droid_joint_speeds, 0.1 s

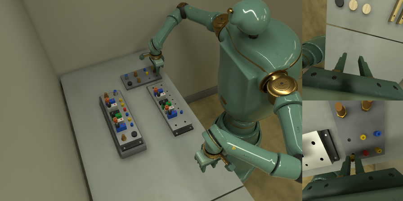R joints 76 74 -84 114 105 -93 63, 413 -367 849, 0 0 -100, 11 -99 0, 14. L joints 78 73 -61 116 132 -125 2, 424 367 982, 0 0 -100, 99 11 0, 36. Torso joints 291. Camera 722 759 1920, -15 -64 -75, -96 28 -5

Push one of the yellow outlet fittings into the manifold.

[0.22, 0.01, 0.08, 0.18, 0.30, -0.34, 0.27, 1.00, 0.00, 0.00, 0.00, 0.00, 0.00, 0.00, 0.00, 0.67, 0.000]
